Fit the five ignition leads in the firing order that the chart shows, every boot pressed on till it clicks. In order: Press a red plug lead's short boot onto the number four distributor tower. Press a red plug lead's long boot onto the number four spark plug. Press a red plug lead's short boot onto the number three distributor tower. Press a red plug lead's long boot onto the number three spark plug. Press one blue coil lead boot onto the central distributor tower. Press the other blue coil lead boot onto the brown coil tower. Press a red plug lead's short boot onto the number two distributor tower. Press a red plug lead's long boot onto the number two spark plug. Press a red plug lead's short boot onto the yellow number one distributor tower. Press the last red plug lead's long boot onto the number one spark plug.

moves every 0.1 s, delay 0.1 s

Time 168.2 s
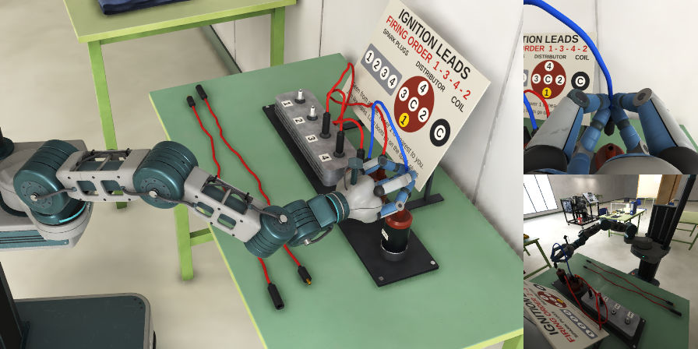C541 R575743533585500552537571440005t500488657i514500658m500512658r487500657e459717502

hold
hold
hold
hold
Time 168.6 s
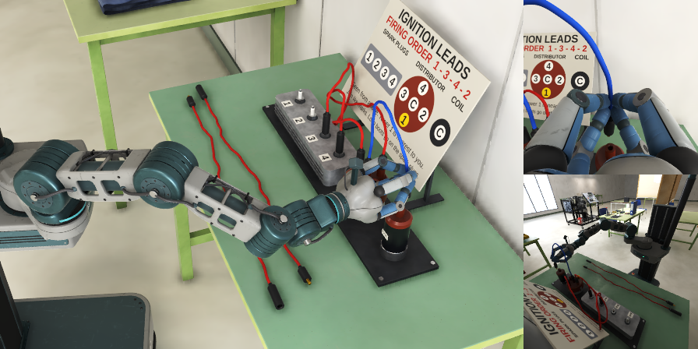C541 R575744533585500552537571440005t500488657i514500658m500512658r487500657e459717502

hold
hold
hold
hold
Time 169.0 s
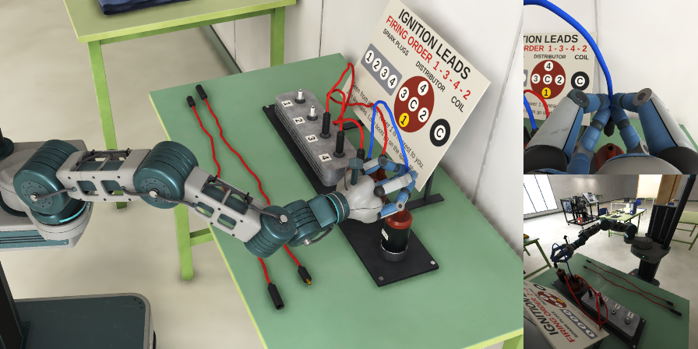C541 R575744533585500552537571440005t500488657i514500658m500512658r487500657e459717502

R498499500497500502500
R497498499494500505500
R496497498492500506500
R497498498493500506500
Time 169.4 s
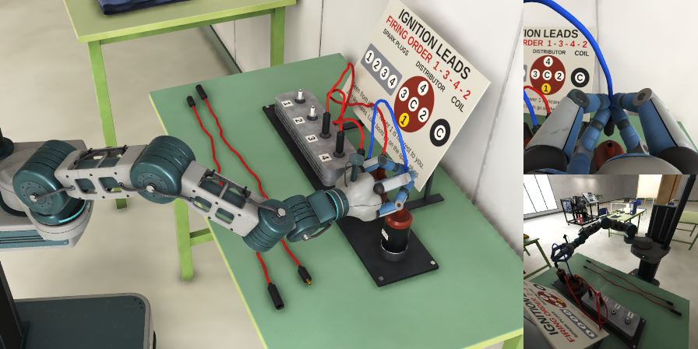C541 R574743533585507552534569436005t500488657i514500658m500512658r487500657e458714503

R498499499496500504500
hold
hold
hold
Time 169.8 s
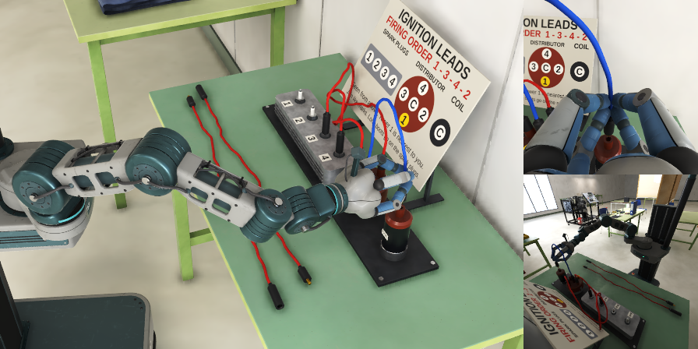C541 R574743532585513551531567432005t500488657i514500658m500512658r487500657e456710503

R499501500499500501500
R498503500498500501500
R499505500498500501500
R501506501
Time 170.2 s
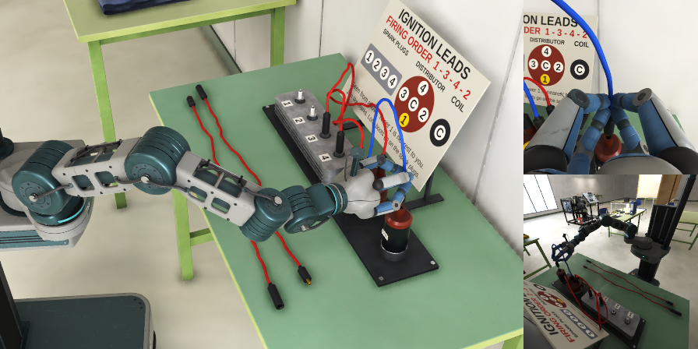C541 R573744532585515551530566431005t500488657i514500658m500512658r487500657e456709503

R503506502
R503507502
R501508500
R499510499
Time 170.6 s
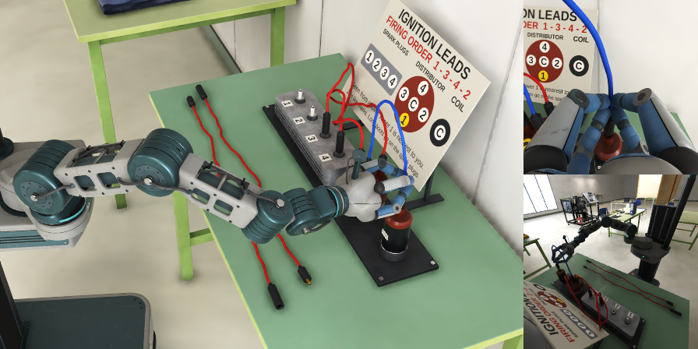C541 R574747533585516551530566431005t500488657i514500658m500512658r487500657e457711504

R499511499
R500514500
R500515501
R500516501
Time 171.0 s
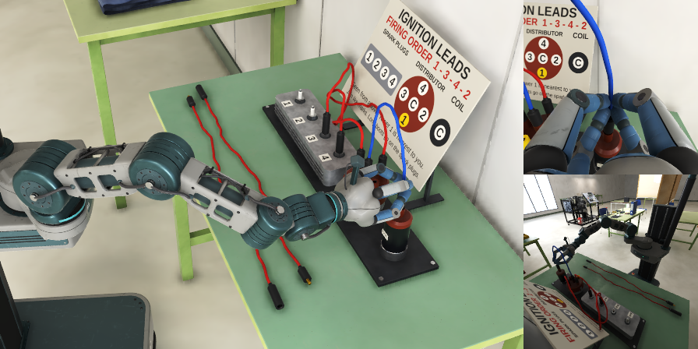C541 R574750532585515551530565431005t500488657i514500658m500512658r487500657e458712503

R500515500
R501513500
hold
hold
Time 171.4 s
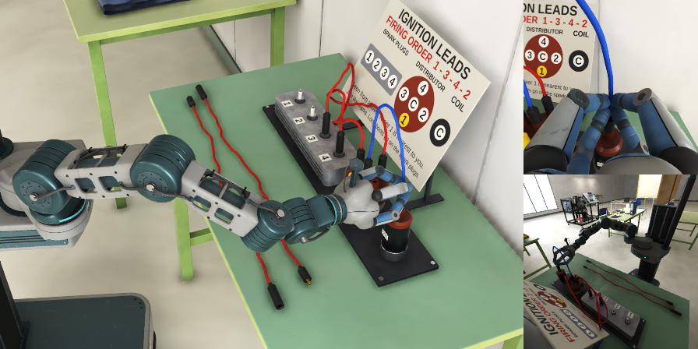C541 R574751533585514551531565431005t500488657i514500658m500512658r487500657e458714503

R500506500
R500501500
R500498500
R500496500
